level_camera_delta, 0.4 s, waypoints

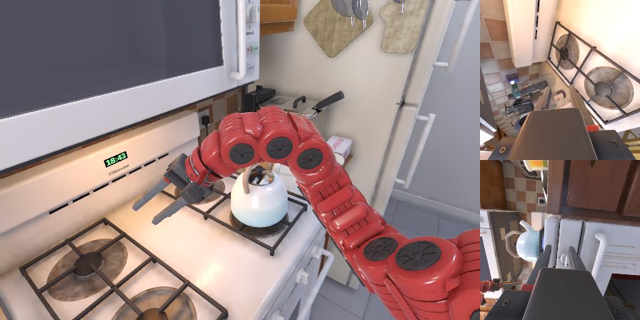R 335 621 552, -80 0 59, 0 100 0, 35. L -184 326 376, -77 64 1, 64 77 -1, 36. Camera 1483, -1 50 87, 100 2 0

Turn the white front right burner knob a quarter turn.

done
